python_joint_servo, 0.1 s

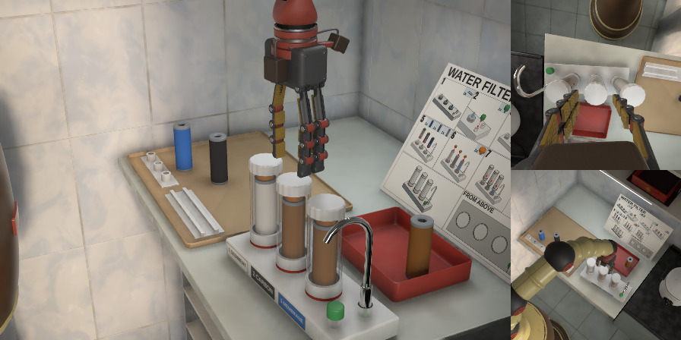R joints 2 24 39 80 1 37 157, 631 -18 1039, 0 0 -100, -35 94 0, 68. Torso joints 426. Base. Camera 329 -956 1471, 22 88 -42, 97 -25 -1
arm.servo_j([0.035, 0.423, 0.682, 1.388, 0.010, 0.639, 2.743])
arm.gripper.move(0.068)
torso.move(0.426)
base.move(0.000, 0.000, 0.000)

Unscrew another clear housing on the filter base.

arm.servo_j([0.034, 0.430, 0.684, 1.385, 0.008, 0.632, 2.745])
